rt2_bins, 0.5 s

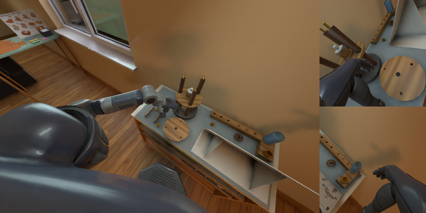R 392 -572 301, 0 0 -100, 100 0 0, 96, tips 15 -12 123, 21 106 124, 4 106 125, -13 107 122, -28 104 102. L 442 106 150, -1 0 -100, -69 73 0, 88, tips 15 5 124, 24 -98 126, 6 -98 125, -10 -40 66, -21 -39 59. Base. Head 23 55. Camera 99 27 724, 53 23 -82, 39 -92 0

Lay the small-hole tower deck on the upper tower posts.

0 128 127 128 128 128 128 0 128 128 128 128 128 128 128 128 128 128 128 128 128 128 128 131 52 79 129 128 95 21 128 128 128 128 128 128 128 128 128 128 128 128 128 128 128 128 128 128 128 128
